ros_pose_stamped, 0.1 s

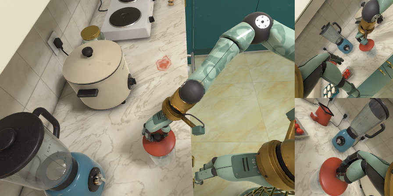R 521 -115 144, 4 1 -100, 98 20 5, 17, tips 13 25 104, 17 55 105, 3 55 105. L 363 33 278, 0 0 -100, -100 0 0, 81, tips 13 10 103, 18 -89 104, 3 -89 105. Camera 432 147 702, 19 -58 -79, -98 -8 -18
right_pose: {position: {x: 0.5213, y: -0.1146, z: 0.1437}, orientation: {x: 0.632, y: 0.775, z: 0.019, w: 0.013}}
right_gripper: {position: 0.0168}
right_thumb: {thumb_x: 0.0126, thumb_y: 0.0252, thumb_z: 0.1040}
right_index: {index_x: 0.0175, index_y: 0.0546, index_z: 0.1051}
right_middle: {middle_x: 0.0033, middle_y: 0.0545, middle_z: 0.1049}
left_pose: {position: {x: 0.3633, y: 0.0326, z: 0.2780}, orientation: {x: 0.707, y: -0.707, z: -0.001, w: 0.000}}
left_gripper: {position: 0.0806}
left_thumb: {thumb_x: 0.0127, thumb_y: 0.0103, thumb_z: 0.1033}
left_index: {index_x: 0.0178, index_y: -0.0890, index_z: 0.1043}
left_middle: {middle_x: 0.0035, middle_y: -0.0895, middle_z: 0.1053}

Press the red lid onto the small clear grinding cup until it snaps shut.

right_pose: {position: {x: 0.5215, y: -0.1140, z: 0.1355}, orientation: {x: 0.632, y: 0.775, z: 0.019, w: 0.013}}
right_gripper: {position: 0.0021}
right_thumb: {thumb_x: 0.0140, thumb_y: 0.0388, thumb_z: 0.1001}
right_index: {index_x: 0.0170, index_y: 0.0447, index_z: 0.1022}
right_middle: {middle_x: 0.0036, middle_y: 0.0506, middle_z: 0.1038}
left_pose: {position: {x: 0.3633, y: 0.0326, z: 0.2780}, orientation: {x: 0.707, y: -0.707, z: 0.000, w: 0.000}}
